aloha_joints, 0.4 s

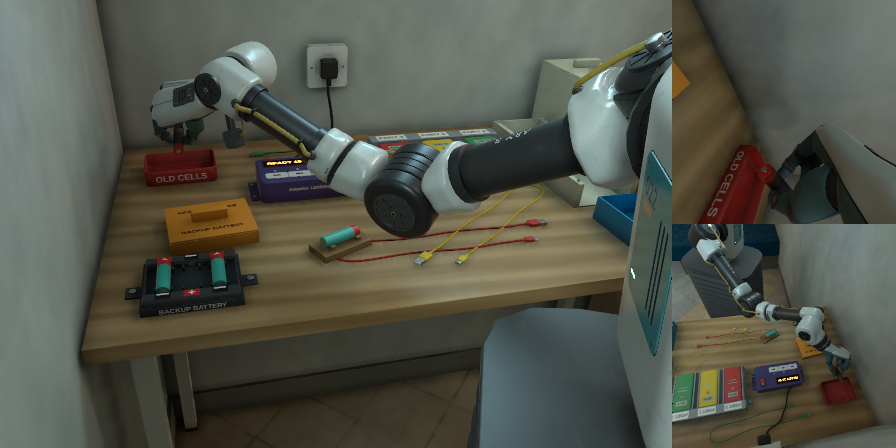R joints 54 24 66 15 -57 -49, 717 -494 96, 36 -56 -75, 89 44 10, 6, tips 15 32 125, 16 60 126, 7 46 63, -10 44 56, -22 42 50. Torso joints 241. Base. Camera 227 342 467, 20 -84 -50, -97 -25 2
[0.949, 0.414, 1.158, 0.258, -0.996, -0.852, 0.06, 0.015, 0.032, 0.125, 0.016, 0.060, 0.126, 0.007, 0.046, 0.063, -0.010, 0.044, 0.056, -0.022, 0.042, 0.050, 0.241, 0.000, 0.000, 0.000]

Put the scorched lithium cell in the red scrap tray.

[0.941, 0.411, 1.181, 0.250, -1.008, -0.844, 0.00, 0.015, 0.044, 0.122, 0.017, 0.048, 0.122, 0.007, 0.046, 0.063, -0.010, 0.044, 0.055, -0.022, 0.042, 0.050, 0.241, 0.014, -0.028, 0.008]
